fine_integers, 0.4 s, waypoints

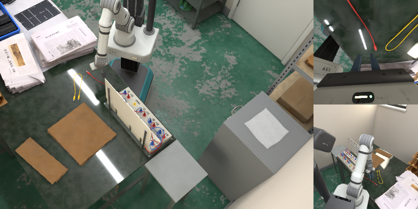R 354 -108 109, -30 -29 -91, 72 -69 -1, 25. Base. Camera 1522 448 1888, -50 -4 -87, -26 96 10
35397,-10777,10918,26894,11492,-5941,2544,0,0,0

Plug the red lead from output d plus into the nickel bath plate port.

35307,-17492,4742,22407,13170,-9240,2844,-16,0,0
